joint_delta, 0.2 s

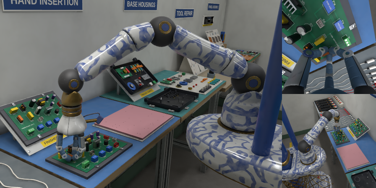R joints -37 60 27 69 -28 58 -59, 423 458 21, 0 0 -100, -59 81 0, 5, tips 0 -11 147, 6 4 145, -10 7 147. Torso joints 509. Base. Camera -248 958 510, 60 -74 -31, -77 -64 5

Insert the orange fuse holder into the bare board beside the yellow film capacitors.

R500501500499500500500495t500504498i499500500m504494498 B500500500
